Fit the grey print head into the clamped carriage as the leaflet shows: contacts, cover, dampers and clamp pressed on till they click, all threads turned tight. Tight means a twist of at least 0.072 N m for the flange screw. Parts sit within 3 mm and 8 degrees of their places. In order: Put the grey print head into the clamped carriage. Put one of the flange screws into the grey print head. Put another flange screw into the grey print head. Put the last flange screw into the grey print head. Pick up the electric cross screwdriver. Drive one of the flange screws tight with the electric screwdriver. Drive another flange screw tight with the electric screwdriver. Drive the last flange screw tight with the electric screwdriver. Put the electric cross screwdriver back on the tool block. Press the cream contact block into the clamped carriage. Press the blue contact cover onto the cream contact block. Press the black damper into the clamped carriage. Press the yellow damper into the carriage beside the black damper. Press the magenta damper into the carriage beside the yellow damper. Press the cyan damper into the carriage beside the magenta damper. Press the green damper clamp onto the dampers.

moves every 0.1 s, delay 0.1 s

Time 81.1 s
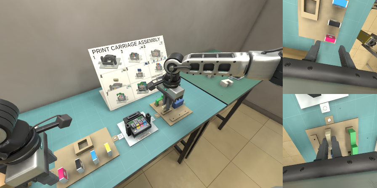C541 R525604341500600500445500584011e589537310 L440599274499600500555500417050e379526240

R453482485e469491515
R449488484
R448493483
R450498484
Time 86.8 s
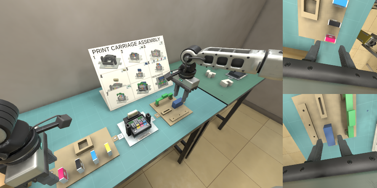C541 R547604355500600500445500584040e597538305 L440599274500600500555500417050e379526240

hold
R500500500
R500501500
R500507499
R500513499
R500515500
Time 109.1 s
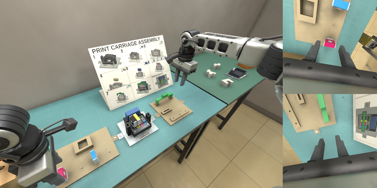C541 R549595374500600499445501583030e585536312 L442604275500600500555500417050e380529243

L500516500500501500500e501504504
L501508500
hold
hold
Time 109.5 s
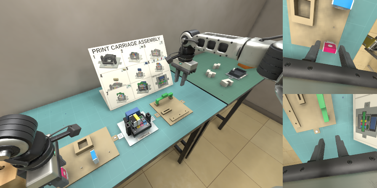C541 R549595374500600499445501583030e585536312 L442610275500600500554500416050e381531245

L499500500500500500460
L500500500500500500460
L500500500500500500465
hold
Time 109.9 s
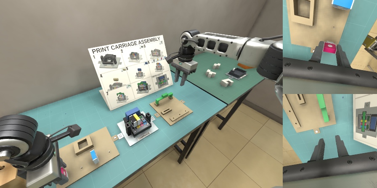C541 R549595374500600499445501583030e585536312 L442610275500600500554500416033e381531245

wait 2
L502486501
L505473504
L516467513
L527467522
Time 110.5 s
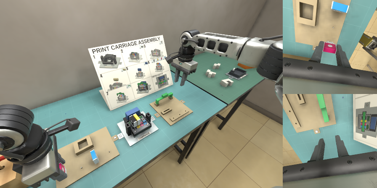C540 R549595374500600499445501583030e585536312 L445600278500600500554500416033e383527247

L535472528
L539477530e533484537
L540482531e537487536
L541485533e538492533
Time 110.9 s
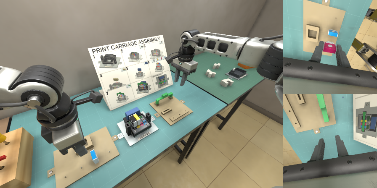C541 R549595374500600499445501583030e585535312 L459590289500600500554500416033e393521259

L542488533e539495530
L542490533
L542492533
L542494534
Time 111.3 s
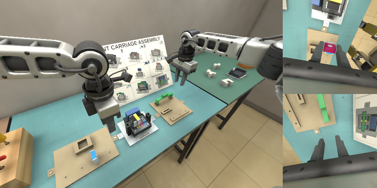C541 R549595374500600499445501583030e585536312 L480585306500600499554500416033e416519276

L542498534
L541503532
L532510526
L520515518
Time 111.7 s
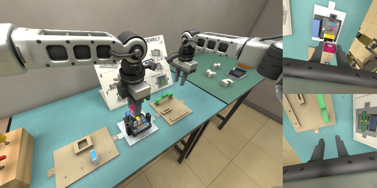C541 R549595374500600499445501583030e585536312 L497586319500600499554500416033e436523283

L508512509
hold
hold
L500500500500499500500
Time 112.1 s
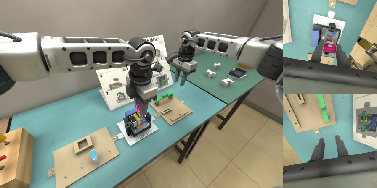C541 R549595374500600499445501583030e585536312 L500589321500600500554500416033e439525284

hold
hold
L499509500
L499518500
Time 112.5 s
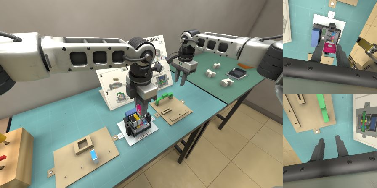C541 R549595374500600499445501583030e585536312 L500590322500600500555500417033e439525284

L500520500
L501517500
L500514501
L499511500
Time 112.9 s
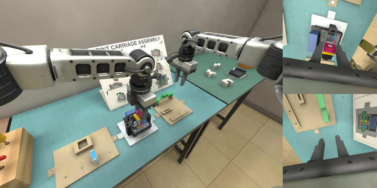C541 R549595374500600499445501583030e585536312 L500597322500600500555500416033e439529284

L500509500
L500509500
hold
hold
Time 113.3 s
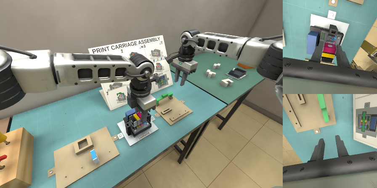C540 R549595374500600500445500583030e585536313 L500600322500600500555500417033e439531285

L500505500
L500502500
L500500500
L500499500
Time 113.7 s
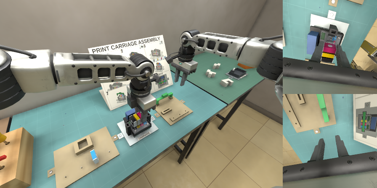C541 R549595374500600499445501583030e585536312 L500600322500600500555500416033e439530285

hold
L500498500
hold
hold
L500500500
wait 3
L500500500500500500511
hold
hold
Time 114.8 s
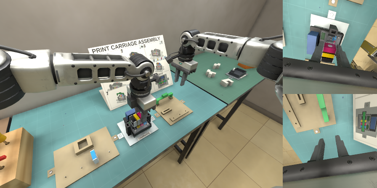C541 R549595374500600499445501583030e585536312 L500600322500600500555500416041e439530285

hold
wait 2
L499483499
L496468497
L483470486
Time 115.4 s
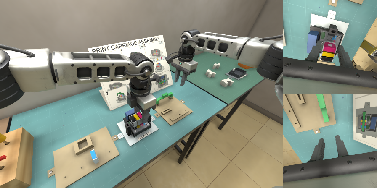C541 R549595374500600499445501583030e585536312 L499594321500600500555500416044e438526284

L469482473499500500504
L461494466
L459503464500500500506
L459509464
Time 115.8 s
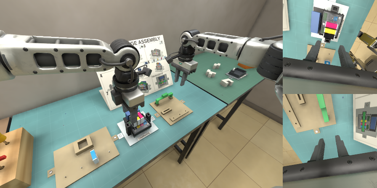C541 R549595374500600499445501583030e585536312 L486588309500600500555500416050e419521278

L459513465
L461518466
L464523468
L473525476499500500500
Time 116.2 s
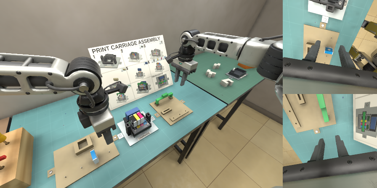C541 R549595374500600499445501583030e585536312 L468595294500600501555500416050e401524268

L483524485e486509490
L492515493
L498505497
hold
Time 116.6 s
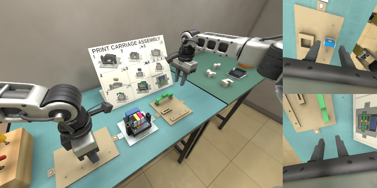C541 R549595374500600499445501583030e585536312 L462603288500600500555500416050e397527265

hold
L500507501
L500513501
L500514500
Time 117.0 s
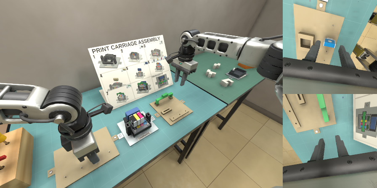C541 R549595374500600499445501583030e585536312 L462605288500600500555500416050e397528265

L500513500
L500509500
L500505500
hold
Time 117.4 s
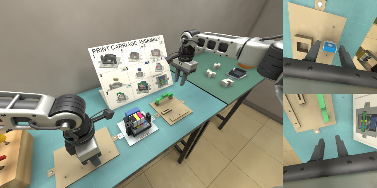C541 R549595374500600499445501583030e585536312 L462609288500600500555500416050e397531266

hold
L500500500500501500460
L500500500500501500460
L500500500500500500467
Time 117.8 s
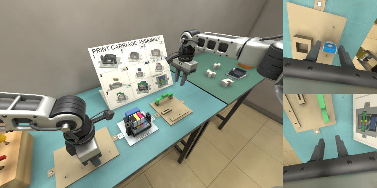C541 R549595374500600499445501583030e585536312 L462610288500600500554500416033e397531266

hold
hold
hold
L501488501
L503475503
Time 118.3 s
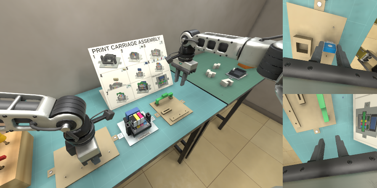C541 R549595374500600499445501583030e585536312 L462608289500600500554500416033e397530266

L511468510
L520467517
L528470524
L533475528e533487520
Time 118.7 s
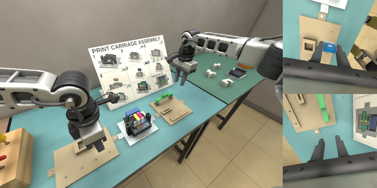C541 R549595374500600499445501583030e585536312 L468595294500600500554500416033e401525268

L535480530e537490520
L536484530
L537488531
L537491532501499500500
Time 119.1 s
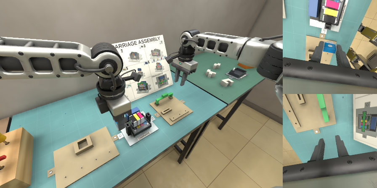C541 R549595374500600499445501583030e585535312 L486586309500600499554499416033e421521279

L538495532
L536500531
L527508524
L518513516
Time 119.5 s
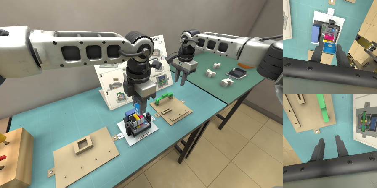C541 R549595374500600499445501583030e585535312 L501586322500600499555500417033e440524284

L508509508
L502503503
hold
hold
L499509499499500500500
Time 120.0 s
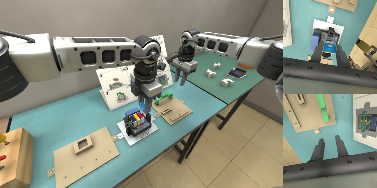C541 R549595374500600499445501583030e585536312 L503589324500600500555500417033e443526284

L499518499
L499520500
L500518500
L500514500
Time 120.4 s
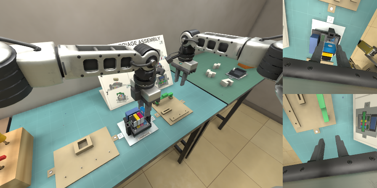C541 R549595374500600499445501583030e585536312 L503595324500600499555499417033e443529285

L500511500
L500509500
L500509500
L500508500
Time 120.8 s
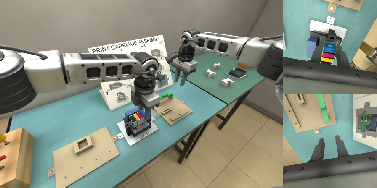C540 R549595374500600499445501583030e585535312 L503600324500600500555500417033e444532285

L500507500
L500505500
L500502500
L500500500
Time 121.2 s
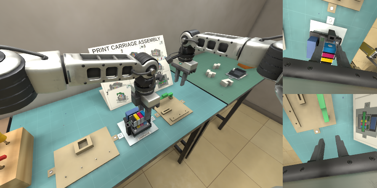C540 R549595374500600500445501583030e585536312 L503600324500600500555500417033e444532285

L500499500
L500498500
hold
hold
L500500500500500500500
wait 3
L500500500500500500511
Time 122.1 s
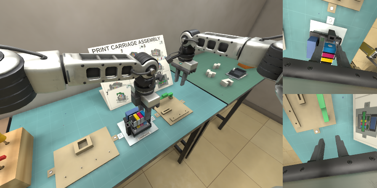C541 R549595374500600499445501583030e585535312 L503599324500600500555500417033e443531285

hold
hold
hold
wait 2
R497500498 L500485500
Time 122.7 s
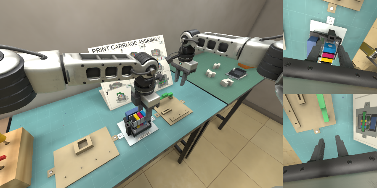C541 R549595374500600499445501583030e585535312 L503599324500600500555500417044e443531285

R493499496 L497470498
R490499494 L485467491
R488499492 L472471483
R487500492 L464479477499500500500
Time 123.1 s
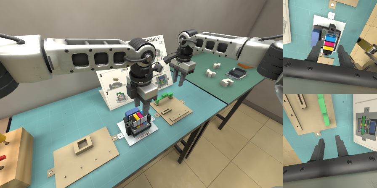C541 R545595371500600499445501583030e585535312 L497586320500600500555500417044e435523283

R486500491 L461486474
R484501490 L459491473
R484501490 L458494473
R485502490500501500500 L458496473
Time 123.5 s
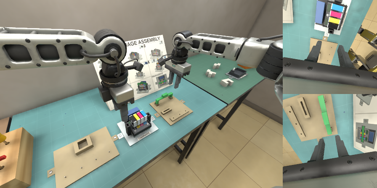C541 R538595367500600500445501583030e585535312 L479582308500600500555500417044e415519275

R485503490 L458497473
R486504491 L458499473
R487505492 L458501473e462499468
R490506494 L458502473e463500464
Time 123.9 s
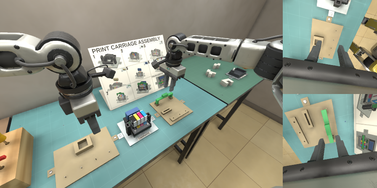C541 R533596363500600500445501584030e584536313 L463581297500600499555499417044e401519266

R493507495 L458503473
R496507497 L459505473
R498507499 L461507475
R499504499 L468510480
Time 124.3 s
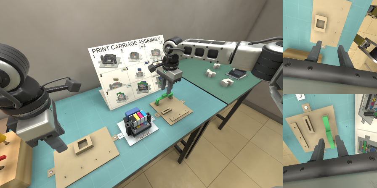C541 R530600362500600500446501584030e583537313 L442583284500600499555499417044e382522244

L478512485
L489508492
hold
L500501500
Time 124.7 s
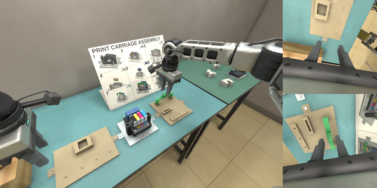C541 R530600361500600499446501584030e583537313 L436586280500600499555499417044e379525237

hold
R500502500 L500500500
R500512500501500500500
R500522500501499500500
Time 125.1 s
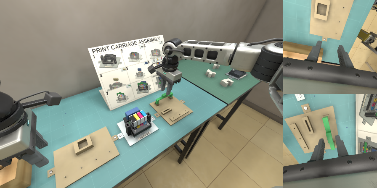C541 R530602361500600500446500584030e583538313 L436586280500600499555499417044e379525238

R501518499
R500508500
hold
hold
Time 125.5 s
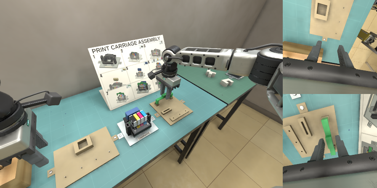C541 R530607361500600500445500583030e582540313 L436586280500600499555499417044e379525238

R500500500500500500470
hold
hold
hold
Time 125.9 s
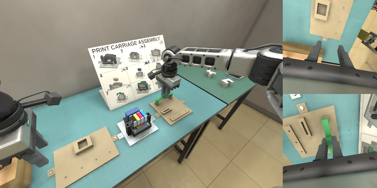C541 R530607361500600500445500583013e582540313 L436586280500600499555499417044e379525238

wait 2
R500488499
R498476497
R490470488
R483468479
